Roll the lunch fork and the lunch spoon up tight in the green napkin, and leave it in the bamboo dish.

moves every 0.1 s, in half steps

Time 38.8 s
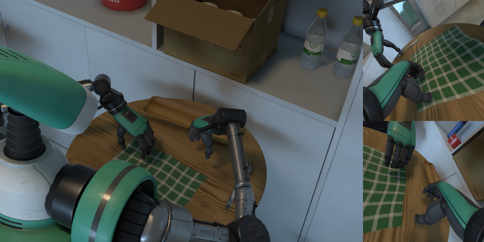C541 R517754512501600501448499585061t515511625i521590626m504584625r487584622l472591608e535723411 L468759517501600499412501548055t515488625i521417626m504419626r488417622l473416609e369720510

R460538434499440501500t500503500i500490500m500496500r500496500l500493501 L526518557501516501500t500502500i500500499m500501500r500503500
R471542452499448501500i500495500l500496500 L520522543501512501500t500495499i500501499m500502499
R483540471499462501500t500501500i500500499 L514522526501508499500t500500499i500502500m500500499
R492526488499480501500t500508499i500496499m500497499e499500504 L506514514501504499500t500498500m500501500
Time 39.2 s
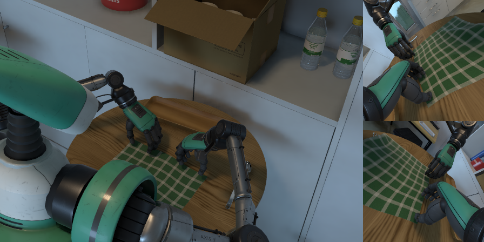C541 R511762501500600501420499560052t515513625i521581625m504580625r487580622l473582609e535725406 L472763526500600499417501556051t515486624i521419625m504421625r488420622l473418609e379719510

Rt500501500i500499500m500499500 Lm500500501
R500498500500498500500
Rm500501500
R500500500
